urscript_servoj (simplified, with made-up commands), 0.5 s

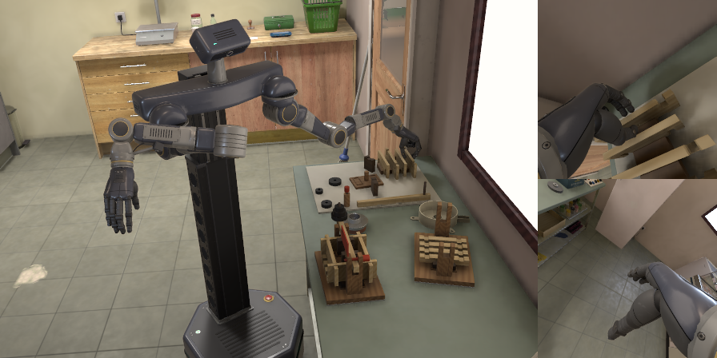R joints -11 106 65 121 -80 -96 -78, 322 -439 1151, 0 0 -100, 85 -53 0, 96, tips 15 -12 123, 21 106 124, 4 106 125, -13 107 122, -28 104 102. L joints 94 58 2 29 22 -58 -40, 107 847 854, 0 0 -100, -48 -88 0, 23, tips 15 -28 124, 24 -66 126, 6 -67 125, -10 -40 66, -22 -39 60. Torso joints 609. Base. Camera 1590 -725 1908, -76 44 -48, 53 85 -7
right: servoj([-0.1919, 1.8486, 1.1332, 2.1095, -1.3915, -1.6814, -1.3631])
right: rq_move(0)
right: set_thumb([0.015, -0.012, 0.123])
right: set_index([0.021, 0.106, 0.124])
right: set_middle([0.004, 0.106, 0.125])
right: set_ring([-0.013, 0.107, 0.122])
right: set_little([-0.028, 0.104, 0.102])
left: servoj([1.6406, 1.0168, 0.0310, 0.5141, 0.3779, -1.0095, -0.7053])
left: rq_move(193)
left: set_thumb([0.015, -0.028, 0.124])
left: set_index([0.024, -0.066, 0.126])
left: set_middle([0.006, -0.067, 0.125])
left: set_ring([-0.010, -0.040, 0.066])
left: set_little([-0.022, -0.039, 0.060])
set_torso([0.609])
set_base([0.000, 0.000, 0.0000])

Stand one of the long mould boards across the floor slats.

left: servoj([1.6402, 1.0161, 0.0308, 0.5161, 0.3777, -1.0093, -0.7048])
left: rq_move(226)
left: set_thumb([0.015, -0.034, 0.125])
left: set_index([0.024, -0.057, 0.126])
left: set_middle([0.006, -0.060, 0.125])
left: set_little([-0.021, -0.039, 0.060])
set_base([0.000, 0.000, 0.0001])
